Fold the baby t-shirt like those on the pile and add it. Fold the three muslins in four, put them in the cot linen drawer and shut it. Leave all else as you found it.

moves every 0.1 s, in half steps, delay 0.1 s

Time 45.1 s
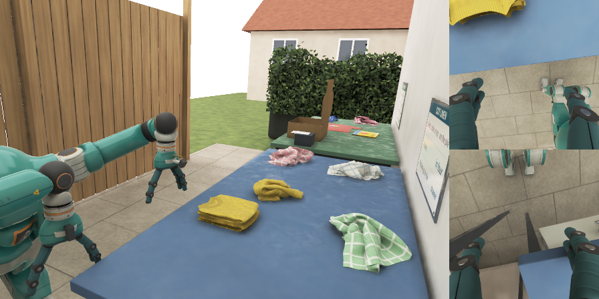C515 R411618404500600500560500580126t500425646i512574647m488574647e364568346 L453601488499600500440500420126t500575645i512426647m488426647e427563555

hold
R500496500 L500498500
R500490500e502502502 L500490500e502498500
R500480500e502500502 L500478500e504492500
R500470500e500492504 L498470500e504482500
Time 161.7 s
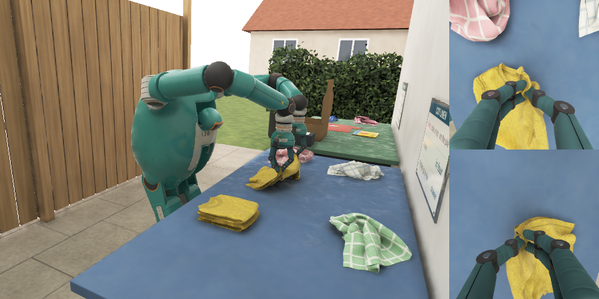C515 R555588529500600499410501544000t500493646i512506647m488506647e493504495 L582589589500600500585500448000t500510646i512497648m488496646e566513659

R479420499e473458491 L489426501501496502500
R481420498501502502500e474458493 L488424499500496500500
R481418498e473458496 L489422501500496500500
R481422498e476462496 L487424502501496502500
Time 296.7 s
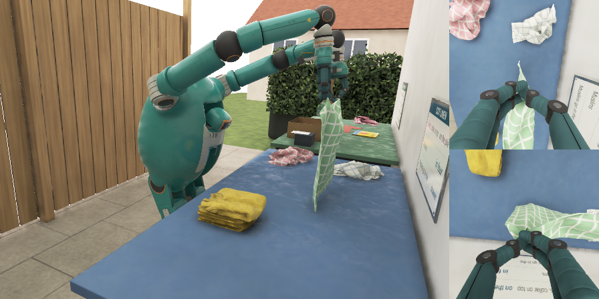C515 R581518498514599493529502596000t500497644i512500645m488503647e501483502 L616528566514599493588484455000t500500644i512498646m488496647e567487630

R506512495495500491500 L510522497496500493500
R499514498e485494483 L501522502498500496500
R493516504 L491522505e503500519
R488520506 L488522506
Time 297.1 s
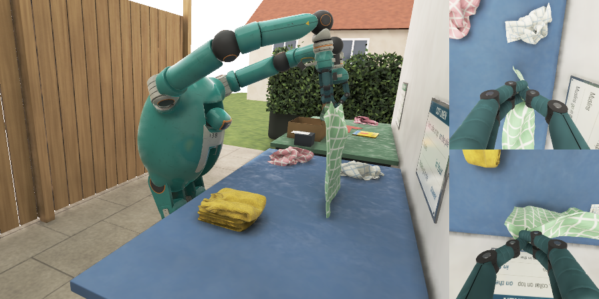C515 R582521498518598491529503596000t500497644i512500645m488503647e499482499 L616532565518598491587480455000t500500644i512498646m488496647e568488633

R482520509501500502500 L484516508499500503500
R480530508502500504500 L480528510
R480528510503500505500 L479528511503500505500
R477528512503500505500 L477530512504500507500
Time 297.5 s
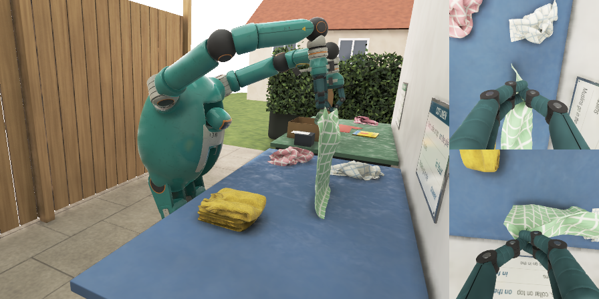C515 R578526500517598492529503596000t500497644i512500645m488503647e496482495 L613537567516598491588481455000t500500644i512498646m488496647e569489637

R473532514504500507500 L475534513504500507500
R472534515504500507500 L472534515503500505500
R468538516503500505500 L468536516503500505500
R464538517503500505500 L467538519503500505500
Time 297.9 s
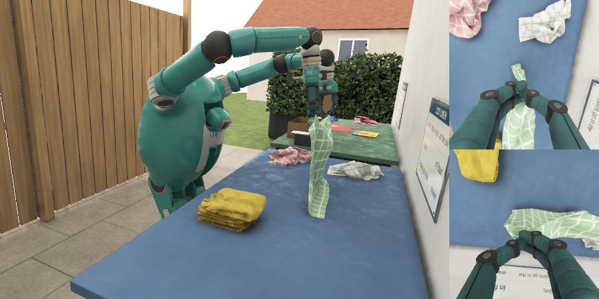C515 R572534503512599494529502596000t500497644i512500645m488503647e493484491 L606544571512599494588487455000t500500644i512498646m488496647e570491642

R463540519504500507500 L463542519504500507500
R461542520504500507500 L459544521504500507500
R457546522503500505500e477504478 L456548523501500506500
R453548522503500505500e478502480 L454548524501500506500
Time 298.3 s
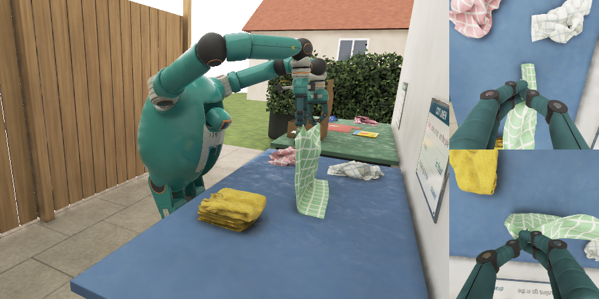C515 R563543507507600496529502596000t500497644i512500645m488503647e489486485 L598554575508600496589492455000t500500644i512498646m488496647e571493647

R449550524504500507500 L453550526504500507500
R448552527504500507500 L449552528504500507500
R447558527503500505500 L445556528503500505500e499508525
R446556526503500505500 L445556528503500505500
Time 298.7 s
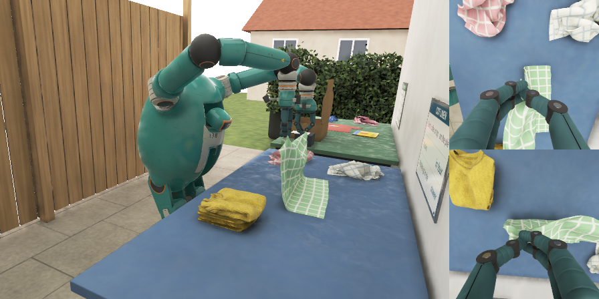C515 R550556514503600498529501596000t500497644i512500645m488503647e483488479 L585567582503600499589497455000t500500644i512498646m488496647e572497655

R453546522503500505500 L454546524503500505500
R466534517 L466536517
R482518509502500504500 L484518508499500503500
hold
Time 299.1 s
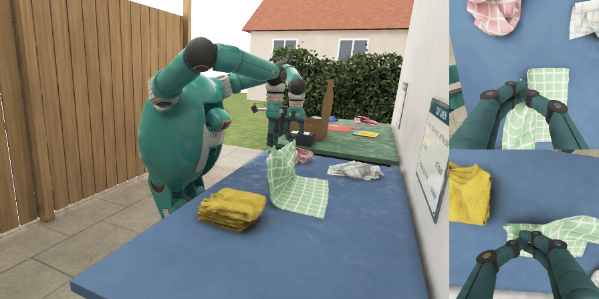C515 R542563518500600500529500596000t500497644i512500645m488503647e481490477 L577574586500600500589499455000t500500644i512498646m488496647e572499658

L500500500501502502500
L500498500
L500498500500500500500
hold
L500500500
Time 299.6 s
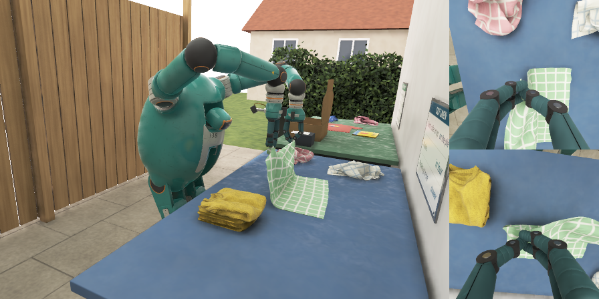C515 R542563518500600500529500596000t500497644i512500645m488503647e481490477 L577574586500600500589500455000t500500644i512498646m488496647e572499658

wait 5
R488510506 L489508505
R473522514e491498496 L478516514
R458534519e486500491 L467524519
R449540524e486504489 L461528525
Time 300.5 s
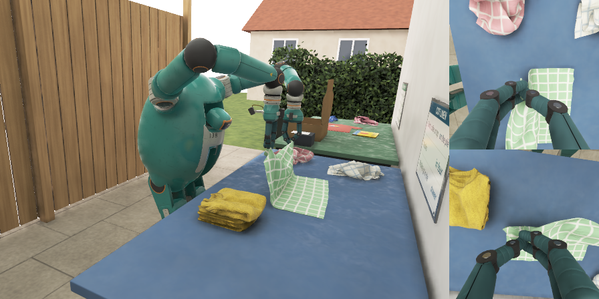C515 R540566519500600500529500596000t500497644i512500645m488503647e480490477 L575576587500600500589500455000t500500644i512498646m488496647e572499660

R445544524 L457532526
R447540523 L458530524
R448542522 L458530524
R453542522 L462528522
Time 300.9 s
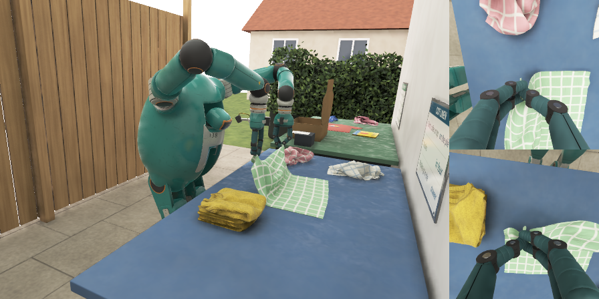C515 R528575524500600500529500596000t500497644i512500645m488503647e478492474 L566582593500600500589500455000t500500644i512498646m488496647e572501663

R456538523 L464528521
R456536523 L465526520
R456536520e507508501 L467524519e500504504
R460536518 L471524517e501504502
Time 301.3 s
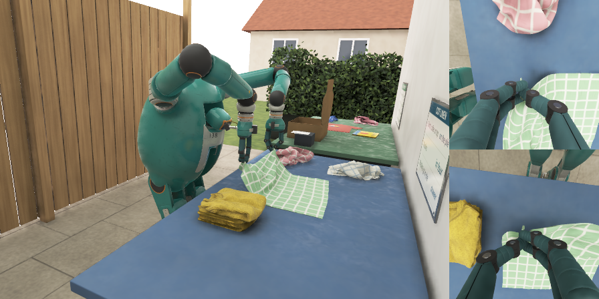C515 R516584530500600500529500596000t500497644i512500645m488503647e478495473 L557589598500600500589500455000t500500644i512498646m488496647e572504666

R463532519 L474522515502500504500
R464530518 L474522515505500509500
R466530517 L475520513505500511500
R468530516 L479518511505500509500
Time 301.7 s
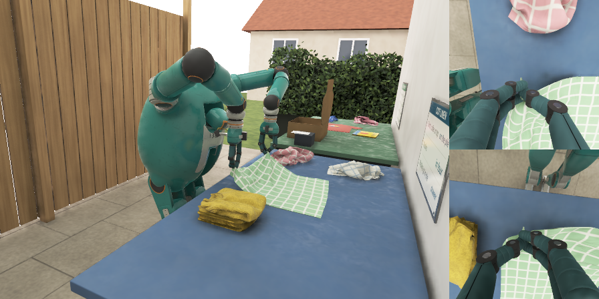C515 R509590534500600500529500596000t500497644i512500645m488503647e480498473 L551593601497600502589503455000t500500644i512498646m488496647e572505666

R477522512 L484514508504500507500
R486514507 L489510505503500505500
R489512517502498499500e525470527 L493506504502500504500
R489514522e550406575 L493506504502500504500
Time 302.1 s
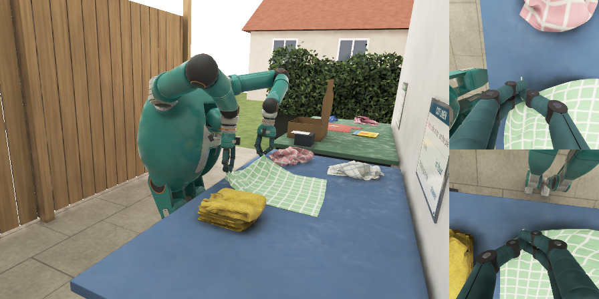C515 R504595537500600501529499596000t500497644i512500645m488503647e483502473 L548596603492600505589509455000t500500644i512498646m488496647e573508665

R493510508499500498500e555362620 L492506506500500504500
R499512507500502496500e559360667 L494508505500500504500
R492510502499502498500e555380703 L493508504502500504500
R486502491497502504500e530424660 L495504503
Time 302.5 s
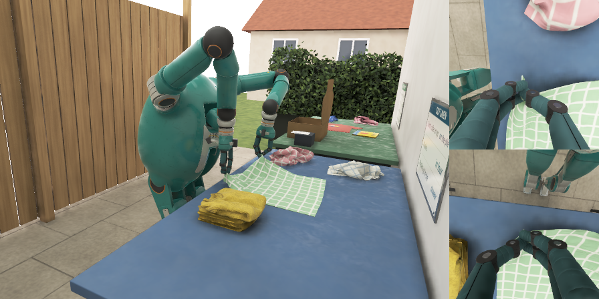C515 R502598540502600501529498596000t500497644i512500644m488503647e495477498 L546598604489599505589512455000t500500644i512498646m488496647e573509666

R490500489e509472570 L496502502501500502500
L501498497
hold
hold
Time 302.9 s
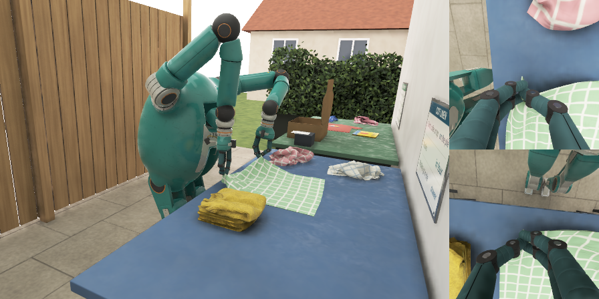C515 R500598538500600500530500596000t500497644i512500644m488503647e498467519 L545598604488599506588514455000t500500644i512498646m488496647e573509665

hold
hold
hold
R500506500 L500504500
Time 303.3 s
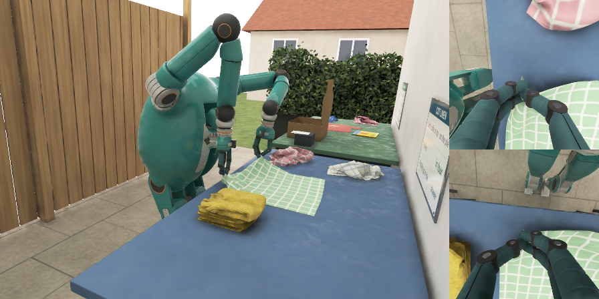C515 R500598538500600500529500596000t500497644i512500644m488503647e498467519 L545598604488599506588514455000t500500644i512498646m488496647e573509665

R500512500 L499512503
R499520498 L497518504
R498526496 L497522504
R500528496 L499524503
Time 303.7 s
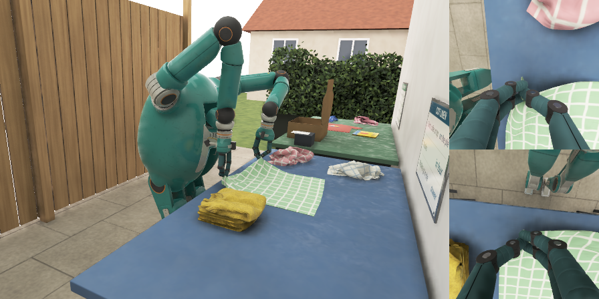C515 R500601538500600500529500596000t500497644i512500644m488503647e500471516 L545601605488599506588514455000t500500644i512498646m488496647e573510665

R499528498 L499524503500502500500
R499522498 L499520503
R499516498 L499514503
hold
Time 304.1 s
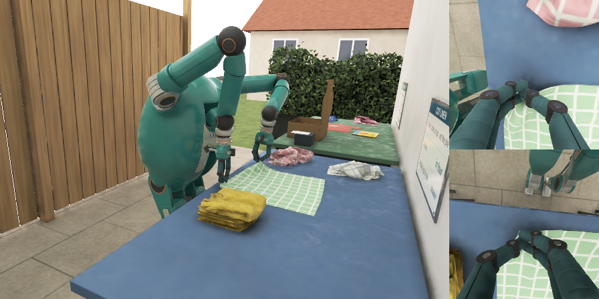C515 R500607537500600500529500596000t500497644i512500644m488503647e503478510 L545606605487599506588514455000t500500644i512498646m488496647e574514664

hold
R500500500
hold
Ri500486493 Lt500479487i500517491m500519490
Rt500509494i500495497m500491494 Lt500489492i500508495m500510494
Rt500492500i500512501m500508499 Lt500510499i500491499m500493498
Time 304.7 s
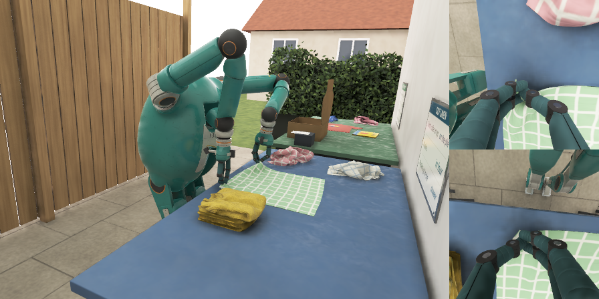C515 R500608537500600500529500596000t500497644i512500645m488503647e504480509 L545606605488599506588514455000t500500644i512498646m488496647e574514664

Rt500480502i500520502m500518500 Lt500523501i500484500m500481500
Rt500477503m500521501 Lt500523502m500479501
Rt500482502i500517502m500518501 Lt500522502i500483502m500481501
Rt500492500i500510500m500509500 Lt500510500m500492500
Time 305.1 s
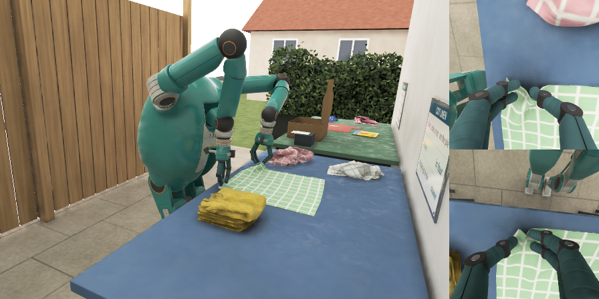C515 R500608537500600500529500596023t500478645i512517647m488520647e504480509 L545606605488599506588514455021t500520645i512484646m488480646e574514664

Rt500498500m500503500 Lt500504500
Li500497500
Lt500499500
hold
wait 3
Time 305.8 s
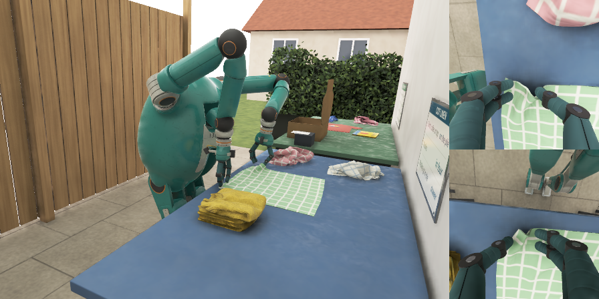C515 R500608537500600500529500596034t500474646i512525646m488525647e504480509 L545606605488599506588514455035t500526645i512475647m488474646e574514664

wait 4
R505486497500492500500 L502486499
R508472494500484500500 L504474500
R511466490500476500500e477452525 L508466498
R516468487500470500500e472464503 L510470497
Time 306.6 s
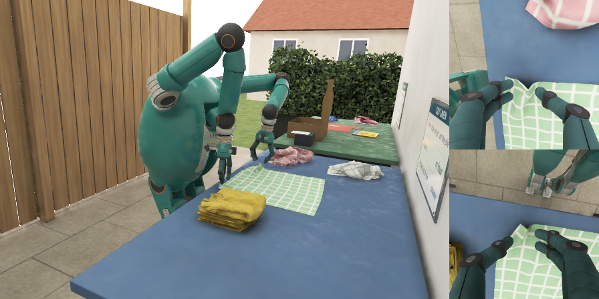C515 R501604536500600500521500598034t500474646i512525646m488525647e502475513 L546603605488599506588514455035t500526645i512475647m488474646e573512665

R522480482500466500500e477482485 L514482493499498498500
R527494479498464501500e486500473 L519494488
R531500477498464501500e491508469 L521500485498498496500
R534502474500466500500e492508471 L523502484500498496500e504496487
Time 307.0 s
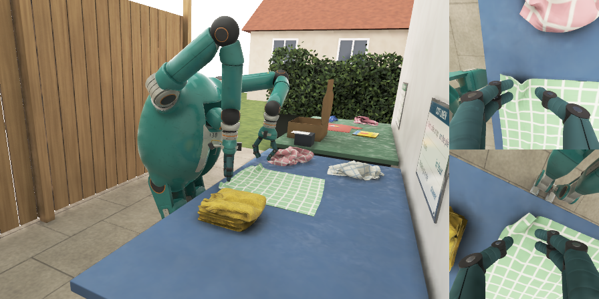C515 R506601532500600500496500600034t500474646i512525646m488525647e497470511 L549599604489599505589512455035t500526645i512475647m488474646e573510666

R537500472500464500500e490508471 L527502482500498496500e503494485
R539500471500464500500e487516462 L527502482498498496500
R541504470500464500500e486528446 L526504480498500496500
R545502470500464500500e483536441 L529504478498500496500
